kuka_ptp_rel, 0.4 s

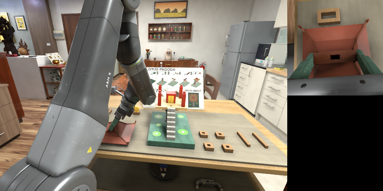R joints 19 39 104 -141 -55 -135, 500 26 936, 1 54 -84, 100 -2 0, 84. Torso joints 473. Base. Camera -97 -183 1299, 93 11 -34, 11 -99 0

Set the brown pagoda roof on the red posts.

PTP_REL {A1 0.12, A2 -1.58, A3 -0.52, A4 -0.70, A5 -1.76, A6 2.05}
GRIP(73.7)
